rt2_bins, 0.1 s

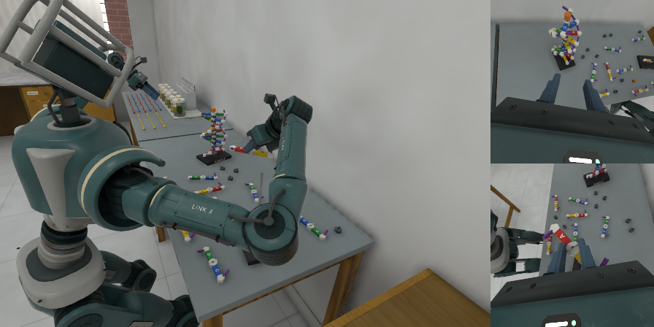R 410 -247 1112, 11 71 -70, 99 -16 0, 24. L 479 412 1132, 55 -46 -70, -64 -77 0, 44. Base. Camera -134 -710 1429, 66 59 -46, 68 -73 4

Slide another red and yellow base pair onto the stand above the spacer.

0 128 128 128 128 128 128 220 128 128 128 128 128 128 152 135 132 117
